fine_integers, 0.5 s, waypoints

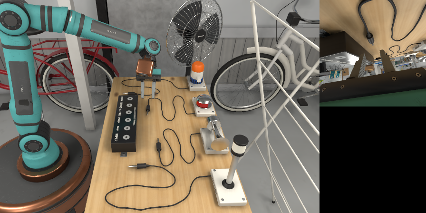R 626 92 67, 9 -73 -68, 99 12 0, 36. Camera 802 -805 688, -11 80 -60, 99 14 1
62575,9231,6711,16159,18181,-7028,3611

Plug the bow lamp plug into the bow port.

62751,8348,1710,16193,18300,-7077,3611
